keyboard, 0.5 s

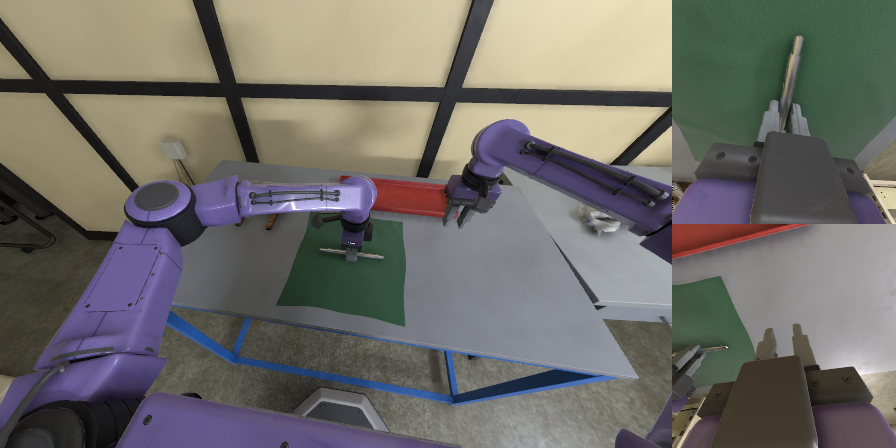R 299 417 386, 0 100 0, 99 0 -15, 26. L 44 515 356, 0 100 -1, -15 0 -99, 17. Base. Head 8 48. Camera 529, 0 74 67, 100 0 0

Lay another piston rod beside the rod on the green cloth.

L> a26 r51 w15 z3
